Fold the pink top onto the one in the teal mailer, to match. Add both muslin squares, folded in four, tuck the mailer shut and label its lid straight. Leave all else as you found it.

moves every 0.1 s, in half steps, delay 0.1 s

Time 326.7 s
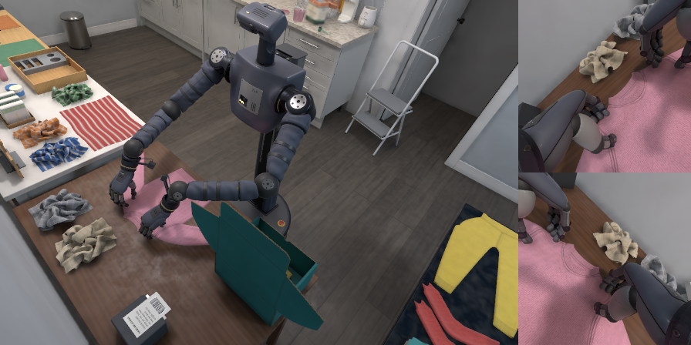C545 R390759455507600497454500411023t515526625i521565625m504564625r488565622l472573610e416716556 L423760424496600506584500554034t515483624i521434625m504433625r488434622l472428610e526707442

Rt500505500i500495500m500495500r500495500l500496500 Lt500499500i500505500m500504500r500505500l500505500
Rt500505500i500494500m500495500r500495500l500495500 L503512501i500505500m500504501r500505500l500505500
Rt500505500i500494500m500495500r500494500l500495500 Li500506500m500504501r500505500l500506500
Rt500505500i500494500m500495500r500494500l500494500 Li500506500m500504501r500505500l500506500
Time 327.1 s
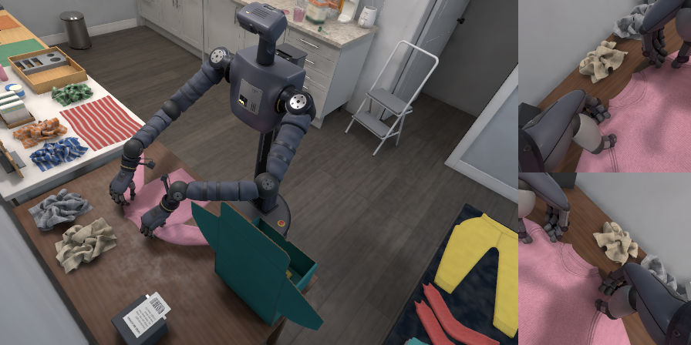C545 R390759455507600497454500411011t516532625i521558626m504558625r488559622l472568610e416716556 L423760424496600506584501554029t515483624i521440626m504438625r488441622l472435610e526707442

Rt499505500i500494500m500495500r500494500l500494500 Li500506499m500504500r500505500l500506500
Rt499505500i500494500m500495500r500494500l500494500 Li500506499m500505500r500505500l500506500
R500504500t500505500i500493499m500495500r500494500l500494500 Li500506500m500504500r500506500l500506500
Rt500505500m500495500r500494500l500494500 Lm500504500r500506500l500506500
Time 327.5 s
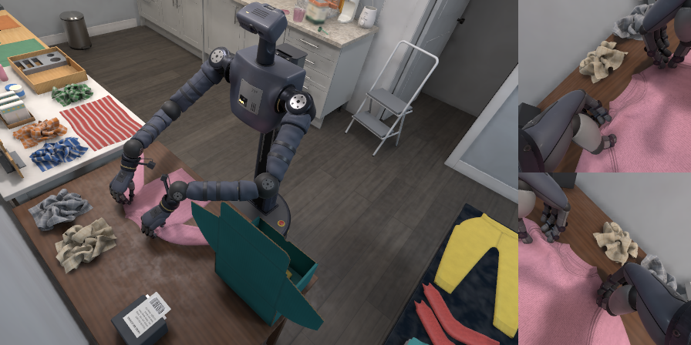C545 R390759455507600497454500411000t515537625i521552626m504553626r488553622l472561610e416716556 L423760424496600506584501554023t514483624i521446625m504443625r488446622l472441610e526707442

R499504498t500506500i500496499m500495500l501494499 Li500506499m500504500r500505500l500506500
R499504498t500508499l501493499 Ll501506499
R499504498l500494500 L503514501m500504501
Rt502518493i499490496m500495497 Lm500503501
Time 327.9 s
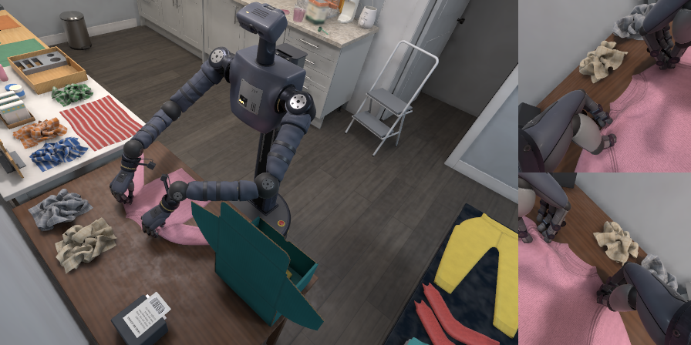C545 R390760454507600497454500411000t514541626i521550626m504548626r488547622l473552609e416716556 L423760424496600506584500554017t514483624i521452625m504449624r488452622l472450609e525707442

R500506500t504532483i498481491m501491494 Lm500503501
Rt507543473i496475487m502488492 Lt501485499i499505498m500500499
Lt503468493i498513494m500503498
Rt507537476 L502512499t505454483i497520489m500507495
